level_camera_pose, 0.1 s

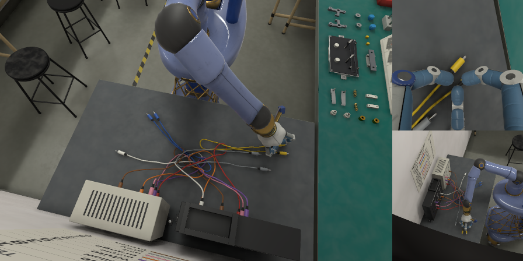R 325 776 283, 54 84 -2, 38 -27 -88, 14, tips 0 -15 132, 13 7 132, -13 8 133. Base. Camera 809, 2 92 39, 100 -2 0
R581694321554584498538473412014t500500500i500500500m500500500 B500500500

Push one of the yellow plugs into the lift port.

R582695321554584497538473412014m500501500
